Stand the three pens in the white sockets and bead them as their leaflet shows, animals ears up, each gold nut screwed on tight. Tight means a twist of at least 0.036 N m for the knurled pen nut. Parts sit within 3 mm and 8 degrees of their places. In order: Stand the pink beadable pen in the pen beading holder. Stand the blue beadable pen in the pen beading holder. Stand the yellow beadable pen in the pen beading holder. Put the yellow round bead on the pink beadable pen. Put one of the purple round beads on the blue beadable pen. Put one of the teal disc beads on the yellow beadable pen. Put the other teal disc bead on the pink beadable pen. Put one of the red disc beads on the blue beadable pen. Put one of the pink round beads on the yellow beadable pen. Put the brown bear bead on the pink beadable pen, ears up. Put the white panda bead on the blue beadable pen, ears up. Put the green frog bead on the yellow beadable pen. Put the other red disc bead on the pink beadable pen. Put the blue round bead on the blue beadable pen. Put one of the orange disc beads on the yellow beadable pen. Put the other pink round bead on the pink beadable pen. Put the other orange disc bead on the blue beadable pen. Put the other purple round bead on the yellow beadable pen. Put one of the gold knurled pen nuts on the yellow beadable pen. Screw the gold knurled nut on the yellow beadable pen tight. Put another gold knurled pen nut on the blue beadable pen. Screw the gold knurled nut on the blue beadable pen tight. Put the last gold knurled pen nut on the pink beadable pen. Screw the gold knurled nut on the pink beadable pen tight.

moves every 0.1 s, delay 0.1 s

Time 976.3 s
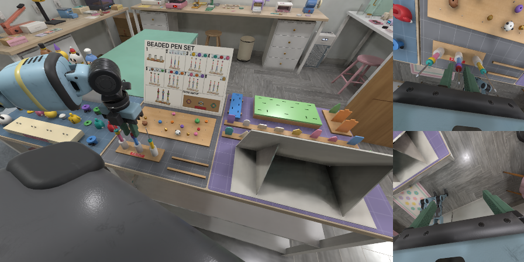C548 R636542230500600501587500450110e617503157 L444602338500600500597500476027e375544302 E530548

L501498504
L504496512
L514497519
L530500523e528504528
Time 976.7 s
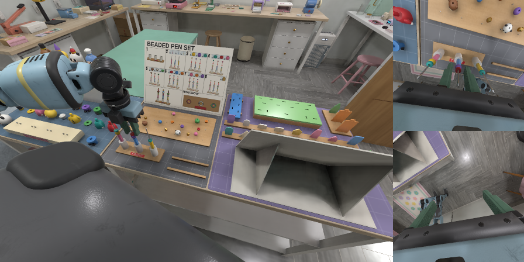C548 R636542230500600501587500450110e617503157 L445602340500600500597500476027e376544303 E530548

L543505521e536505533
L550508517
L552511513
L553511511
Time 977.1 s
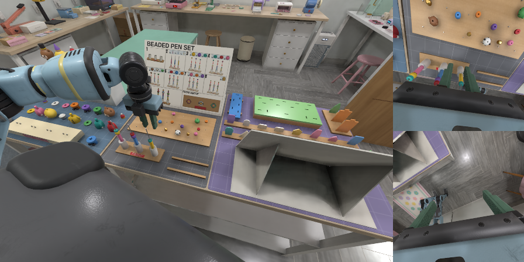C548 R636542230500600500587500450110e617503157 L461603348500600500597500476027e391547316 E530548

L553511512
L553512512
L550517512e549508516
L545525511
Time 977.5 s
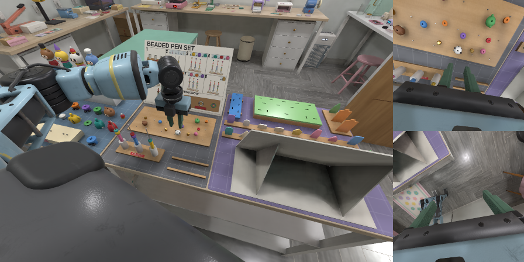C548 R636542230500600500587500450110e617503157 L484608354500600499597500476027e411552326 E530548

L534526509
L521522506
L510514504
L504507502
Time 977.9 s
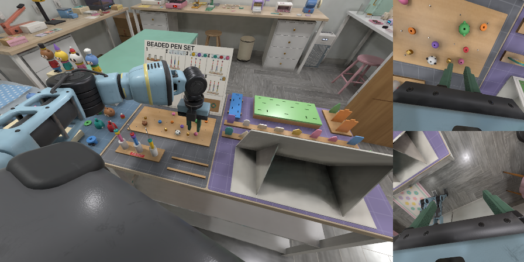C548 R636542230500600500587500450110e617503157 L499618357500600499597500476027e427556329 E530548

L501503501
hold
hold
hold
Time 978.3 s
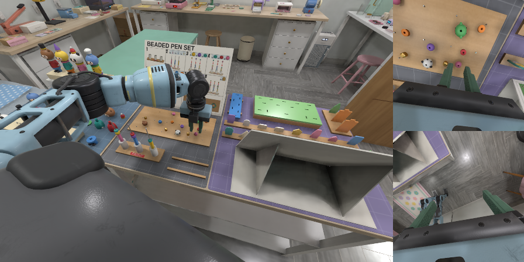C548 R636542230500600501587500450110e617503157 L500620358500600500597500476027e428557330 E530548

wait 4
L500506500
L499513500
L499515499
L500512500
